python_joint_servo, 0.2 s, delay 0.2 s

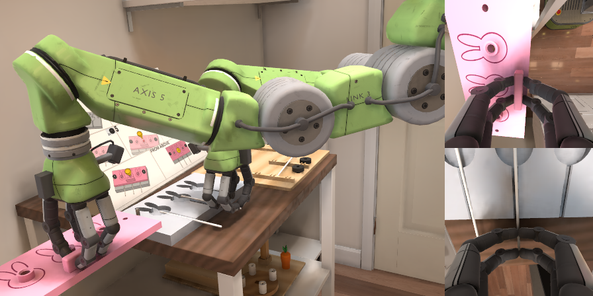R joints -47 19 46 36 136 125 -84, 443 192 22, 0 0 -100, -5 -100 0, 0, tips 18 -8 130, 18 7 130, -18 7 130, -18 -7 130. L joints 39 15 53 44 59 -144 16, 490 516 91, 4 -1 -100, -100 5 -4, 7, tips 18 11 145, 18 -12 146, -18 -12 146, -18 11 146. Torso joints 746. Base. Camera 29 862 396, 51 -81 -30, -86 -51 -7
right.servo_j([-0.819, 0.331, 0.802, 0.621, 2.379, 2.183, -1.469])
right.gripper.move(0.000)
right.move_thumb(0.018, -0.008, 0.130)
right.move_index(0.018, 0.007, 0.130)
right.move_middle(-0.018, 0.007, 0.130)
right.move_ring(-0.018, -0.007, 0.130)
left.servo_j([0.674, 0.264, 0.931, 0.767, 1.027, -2.515, 0.282])
left.gripper.move(0.007)
left.move_thumb(0.018, 0.011, 0.145)
left.move_index(0.018, -0.012, 0.146)
left.move_middle(-0.018, -0.012, 0.146)
left.move_ring(-0.018, 0.011, 0.146)
torso.move(0.746)
base.move(0.000, 0.000, 0.000)

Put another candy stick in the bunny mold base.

right.servo_j([-0.821, 0.333, 0.789, 0.622, 2.379, 2.170, -1.453])
right.move_thumb(0.018, -0.004, 0.128)
right.move_index(0.018, -0.001, 0.126)
right.move_middle(-0.018, 0.000, 0.126)
right.move_ring(-0.018, 0.000, 0.127)
left.servo_j([0.675, 0.260, 0.936, 0.770, 1.031, -2.516, 0.282])
left.gripper.move(0.000)
left.move_thumb(0.018, -0.019, 0.126)
left.move_index(0.018, 0.036, 0.105)
left.move_middle(-0.018, 0.036, 0.105)
left.move_ring(-0.018, -0.032, 0.116)
